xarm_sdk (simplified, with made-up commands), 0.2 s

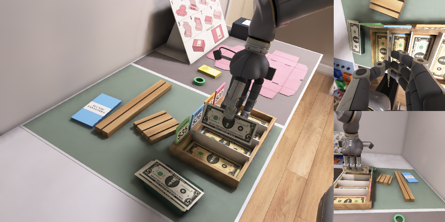R 439 -145 127, 2 33 -94, -8 -94 -33, 0, tips 0 -10 174, 30 11 178, 0 13 178, -30 11 178. Camera 330 522 602, 33 -73 -60, -87 -48 10
arm.set_servo_cartesian([438.7, -144.9, 126.7, -160.7, 0.1, -4.6])
arm.set_gripper_position(0)
arm.move_thumb(0.0, -10.0, 174.5)
arm.move_index(30.3, 11.2, 178.1)
arm.move_middle(0.0, 12.7, 177.7)
arm.move_ring(-30.3, 11.0, 178.0)

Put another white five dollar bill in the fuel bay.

arm.set_servo_cartesian([438.6, -143.6, 98.6, -161.1, -0.1, -4.5])
arm.move_thumb(0.0, -8.4, 173.5)
arm.move_index(30.3, 10.9, 178.0)
arm.move_middle(0.0, 6.0, 175.1)
arm.move_ring(-30.3, 10.6, 177.8)
